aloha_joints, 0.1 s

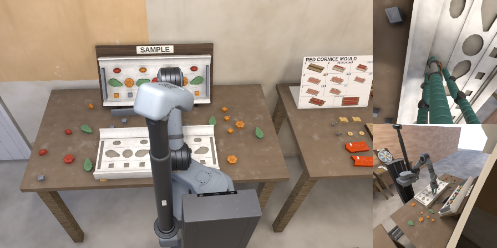R joints -50 49 39 121 -5 24 27, 481 124 47, -1 0 -100, -55 -84 0, 39. Torso joints 822. Base. Camera -488 156 1314, 64 -7 -76, -9 -100 2
[-0.865, 0.855, 0.686, 2.107, -0.096, 0.412, 0.478, 0.30, 0.822, 0.000, 0.000, 0.000]

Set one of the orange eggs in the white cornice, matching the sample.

[-0.850, 0.842, 0.625, 2.110, -0.113, 0.476, 0.459, 0.32, 0.822, 0.000, 0.000, 0.000]
